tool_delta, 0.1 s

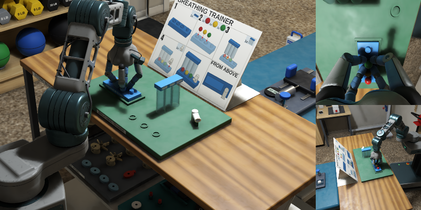R -98 970 1580, 0 100 0, -100 0 7, 20, tips 0 -19 157, 20 0 157, 0 20 157, -19 0 157. Camera 1035, 1 56 83, 100 -2 0

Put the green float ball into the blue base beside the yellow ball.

R500499501500500500502t500498500i502500500m500502500r498500500
